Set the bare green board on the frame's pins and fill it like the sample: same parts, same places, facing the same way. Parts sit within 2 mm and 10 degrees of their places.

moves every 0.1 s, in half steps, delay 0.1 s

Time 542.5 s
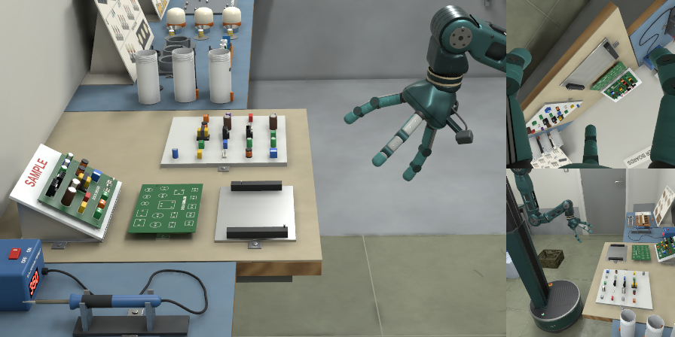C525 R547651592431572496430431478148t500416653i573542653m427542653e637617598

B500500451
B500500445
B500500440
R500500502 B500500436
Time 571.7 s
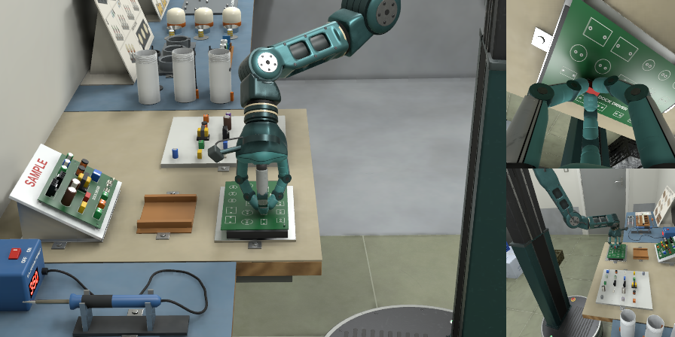C525 R496677590501600499503501600007t500488651i510506652m490506652e549602644

hold
Rt500505497i490495494m510495494
R500502500t500502499i496498498m503498498
R500504500t500499500i501500500m499500500
Rt500499500i501501500
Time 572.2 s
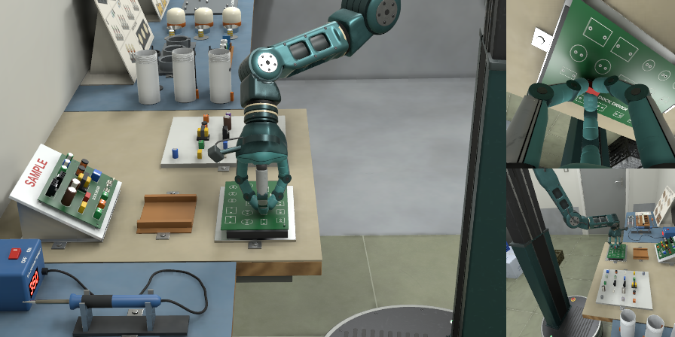C525 R496678590501600499503501600008t500488651i511506652m489506652e549602644

Rt500498500i501501500m499501500
Rt500498500i502501500m498501500
Rt500497500i502501500m498501500
Rt500498500m498501500
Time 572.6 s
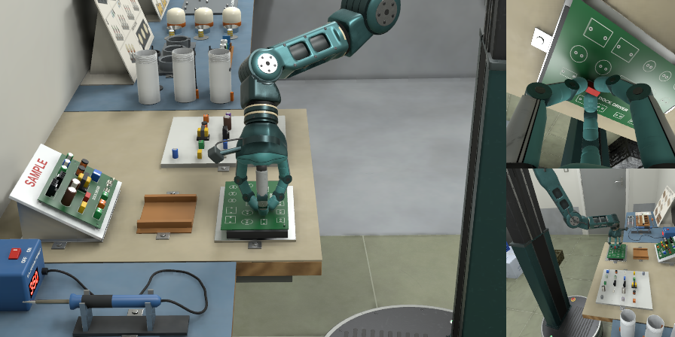C525 R496678590501600499503501600013t500485652i513507652m487508652e549602644

R500498500i502501500m498501500
R500486502t500499501i502501500
R498476506502500502500t500498501
R493474522
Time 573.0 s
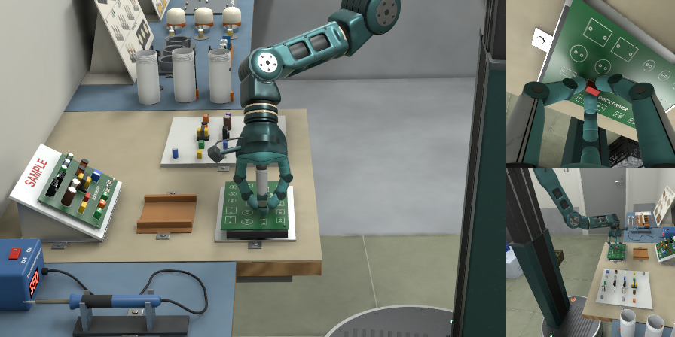C525 R496676590501600499503501600017t500483652i515509652m485509652e549603644

R488478543
R480488571
R471496596
R466500610502500500500m499500500
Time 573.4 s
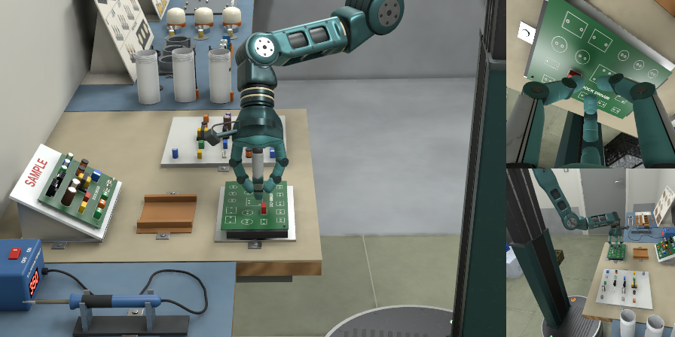C525 R492672602500600499503501600019t500482653i515509652m485509652e551604650

R466502614
R466502614
R466502614
R464502614
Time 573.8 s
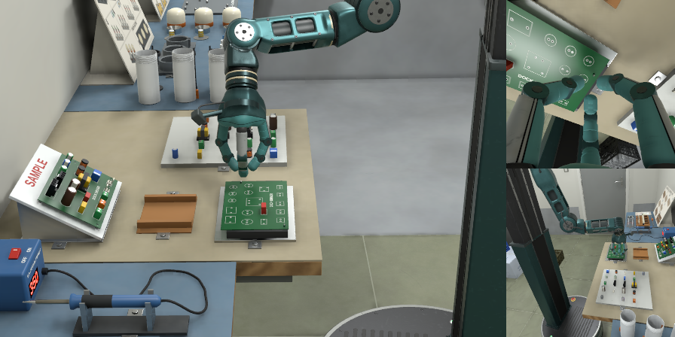C525 R485673626500600499503501600019t500482653i515509652m484509652e549604656

R464502614
R467504604
R473504590
R479508563
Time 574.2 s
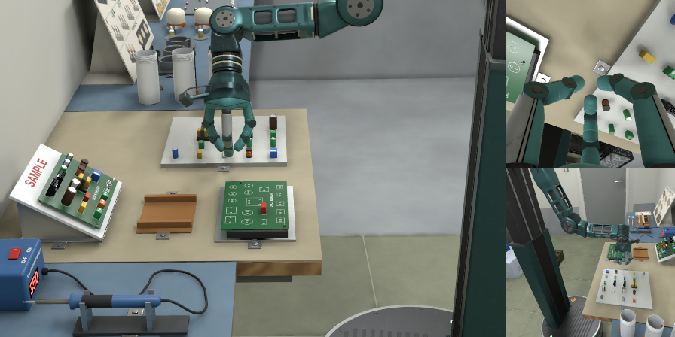C525 R478673649500600499503501600019t500482653i515509652m484509652e542602662

R488510539
R495508516
hold
hold
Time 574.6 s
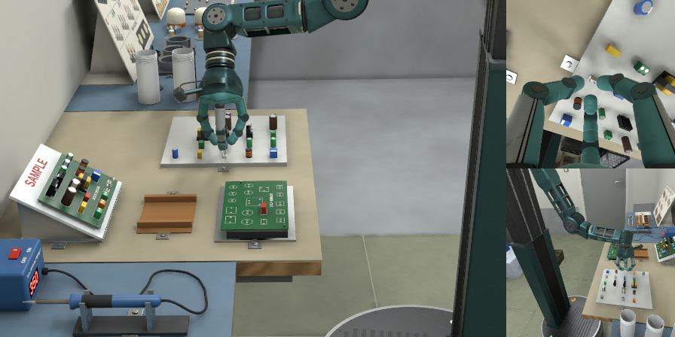C525 R476675657500600500503500600019t500482653i515509652m484509652e539600664

R500500500500498500500
hold
hold
R500512498t500497500i502501500m498501500
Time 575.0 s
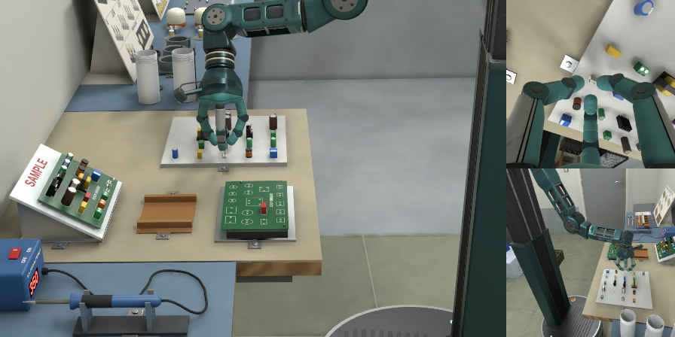C525 R476675657500600500502500600019t500482653i515509652m484509652e539600664

R500524498
R500526498t500498500i502501500
R500522500
R500514500
